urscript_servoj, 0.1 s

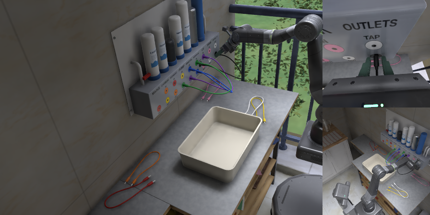R joints 7 29 68 7 38 -10, 722 -129 1126, 71 -1 -70, -1 -100 0, 28. Torso joints 403. Base. Camera -15 1428 1992, 51 -64 -58, -83 -54 -13
servoj([0.1214, 0.5027, 1.1891, 0.1256, 0.6622, -0.1763])
rq_move(189)
set_torso([0.403])
set_base([0.000, 0.000, 0.0000])

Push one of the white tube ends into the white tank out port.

servoj([0.1256, 0.4833, 1.1992, 0.1291, 0.6714, -0.1810])
set_base([0.000, 0.000, -0.0002])
